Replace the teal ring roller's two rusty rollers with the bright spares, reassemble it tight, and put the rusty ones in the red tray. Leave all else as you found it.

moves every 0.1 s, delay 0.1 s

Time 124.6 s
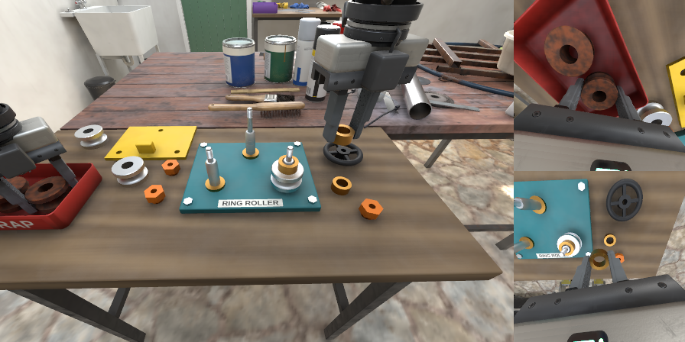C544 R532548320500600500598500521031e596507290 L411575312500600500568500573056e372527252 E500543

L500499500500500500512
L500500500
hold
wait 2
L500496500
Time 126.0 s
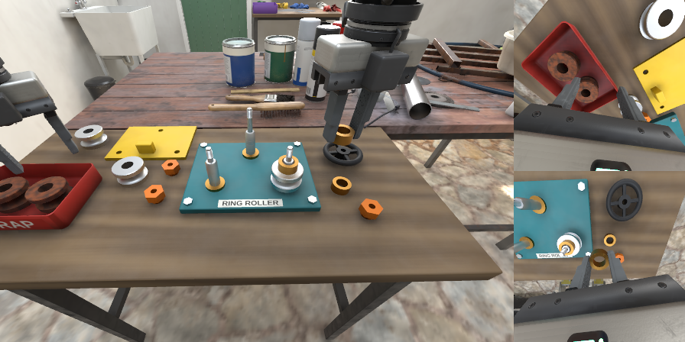C544 R532548320500600500598500521031e596507290 L408561328501600499576500565068e377521265 E500543

L489499550501510501500e521489535
L489499550501510501500e524492535
L490501549501509500500
L492504540501506500500
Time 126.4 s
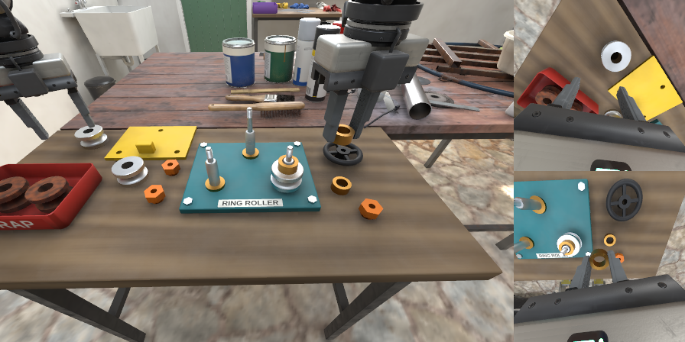C544 R532548320500600500598500521031e596507290 L404561350501600499585500553068e388518281 E500543

L494509528
L496510516
hold
L499501501
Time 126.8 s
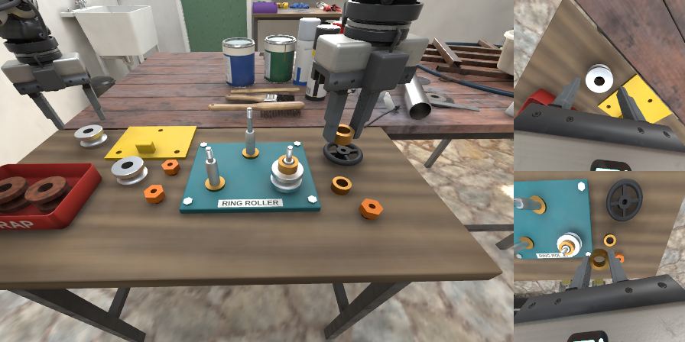C544 R532548320500600500598500521031e596507290 L403564358501600500586500551068e394518287 E500543

hold
hold
L500503500
L500509500
L500516500
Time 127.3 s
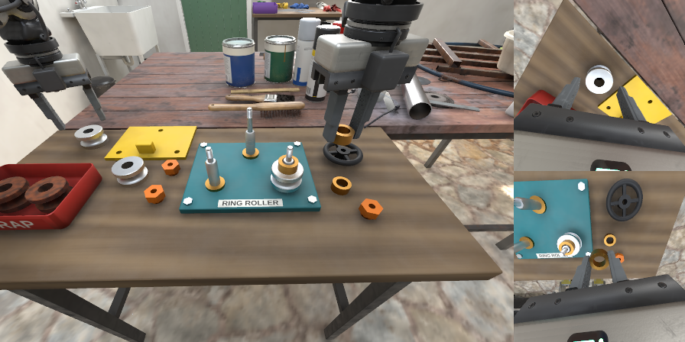C544 R532548320500600500598500521031e596507290 L402565358500600500586500551068e393519287 E500543

L500521500
L500522500
L500521500
L500514500
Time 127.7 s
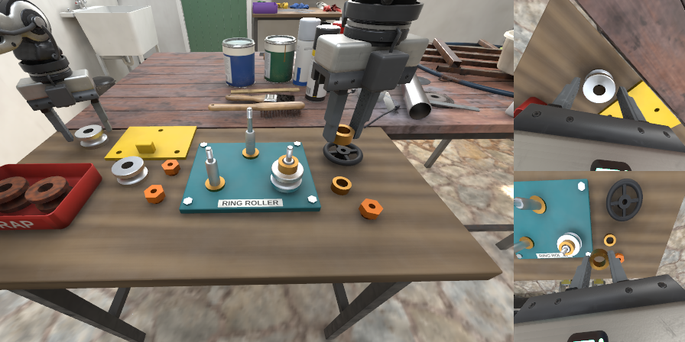C544 R532548320500600500598500521031e596507290 L403574358500600500586500551068e392523286 E500543

hold
hold
L500499500500500500460
L500500500500500500460
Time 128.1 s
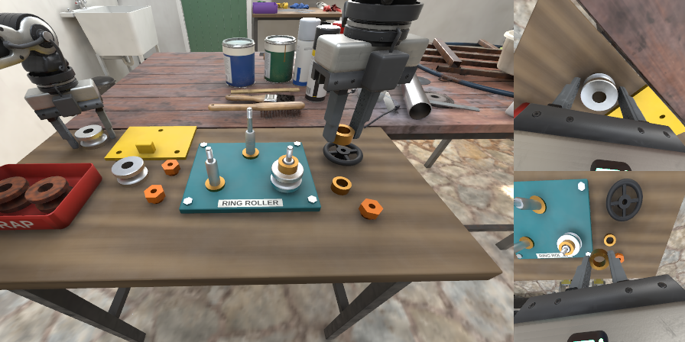C544 R532548320500600500598500521031e596507290 L402576358500600500586500551068e392524286 E500543

L500500500500500500460
L500500500500500500490
L500499500500500500490
L500495500500500500490
L503489498500501500500
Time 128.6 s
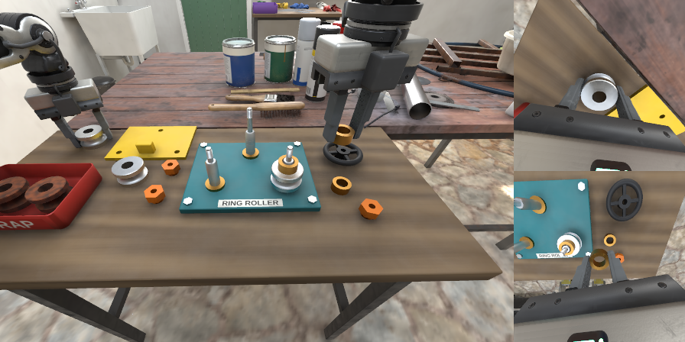C544 R532548320500600500598500521031e597507290 L402576358500600500586500551055e392524286 E500543

L515479493500505500500
L527474487500508500500
L537474482500510500500
L542478480500511500500e499488495
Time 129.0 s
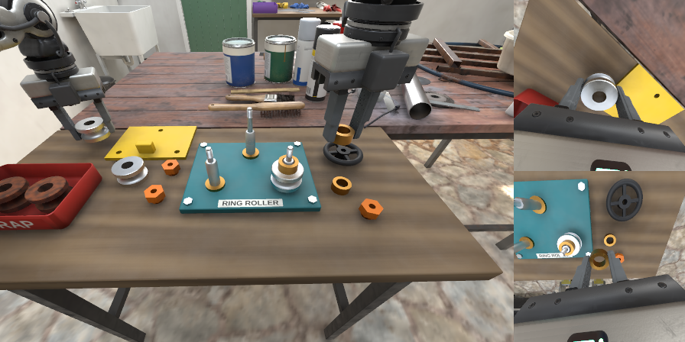C544 R532548320500600500598500521031e596507290 L413567353500600500591500542055e391520284 E500543

L544481479500511500500e501488497
L545482478500511500500e503490500
L545481478500511500500e506490503
L545481478500511500500e509489505
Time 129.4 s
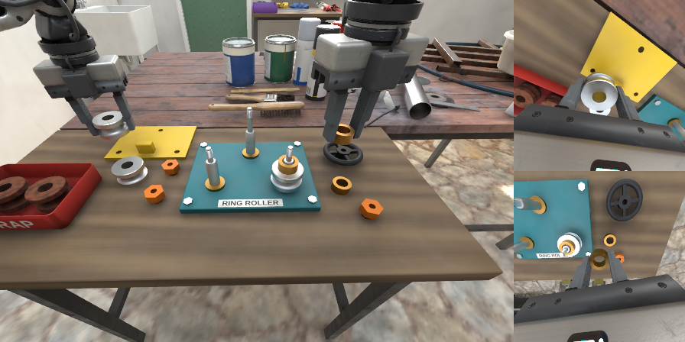C544 R532548320500600500598500521031e596507290 L432559343499600500597501526055e392515284 E500543

L546482478499511499500e512487507
L545482478499511499500
L545481479500511500500
L545482479500511500500
